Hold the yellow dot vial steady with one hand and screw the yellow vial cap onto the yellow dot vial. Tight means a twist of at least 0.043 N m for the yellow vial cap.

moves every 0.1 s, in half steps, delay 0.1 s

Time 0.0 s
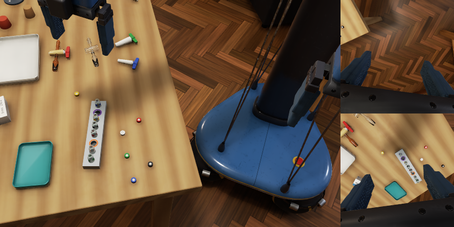C555 R461608363500600500593500464094e526566406 L554589306500600500593500464094e614555353

hold
R501502497500498500500 L497502503503494503500
R501508493500496500500 L490506508510486509500
R501512491500494500500 L480514515520478516500
R501514491500494500500 L468522522527468523500
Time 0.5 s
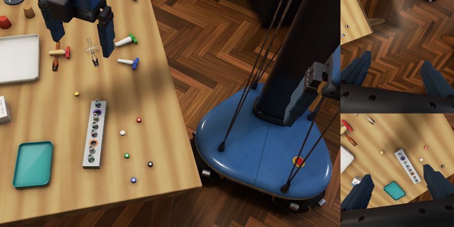C555 R461610362500600500594500466094e526566406 L553590307495600505596506471094e614555353

R503520486500492500500 L461528527530462526500
R503530477500488500500 L460528528532462526500
R504538472500488500500 L460526528533462527500
R506540472500488500500 L461524525533460527500
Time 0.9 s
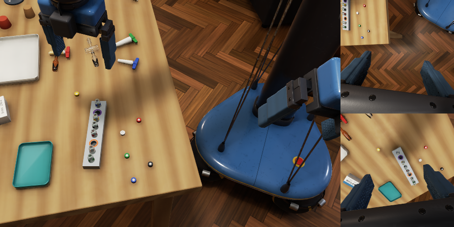C555 R461615358500600500596500473094e526565404 L544596312473593524596527502094e617556352

R504542474498486501500 L461526525533460527500
R503542477498486501460 L458524524531460528500
R503544481500488500460 L460524523530460526500
R503544481500488500460 L459522521530460526460
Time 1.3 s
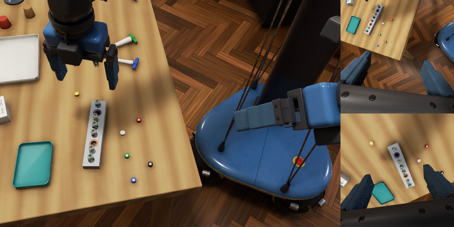C555 R462625352500600500599500483094e525564402 L535601318447578533583540538094e623560354

R503542486500486500500 L459522521531460528460
R501538491498486501460 L459522521531462528460
R500536496498488501471 L460522519531462528500
R501536497500488500500 L462522518531460528500
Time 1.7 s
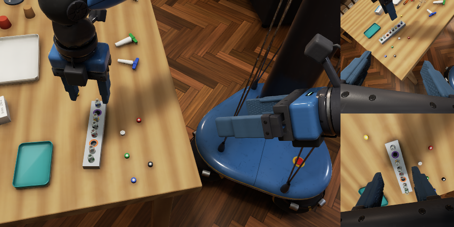C555 R462634350500600500600500493054e524563400 L526606322424557530559541570089e628564359

R501528497500490500500 L462522518533460527460
R500518500500492500500 L462522518531460528462
R500514500500492500500 L463522515530460526500
R500512500501494502500 L465524515532460526500
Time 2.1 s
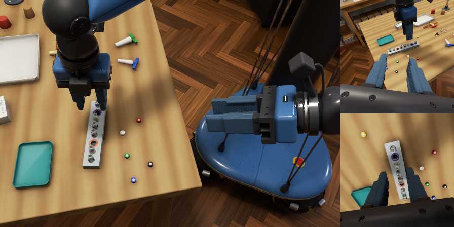C555 R462640349501600500600499501036e522562398 L518611326407534516527530592031e630566365

R500508500499496503500 L470520512530462524500
L478516509524466522500
L483512505521470519500
L486510504520474518500
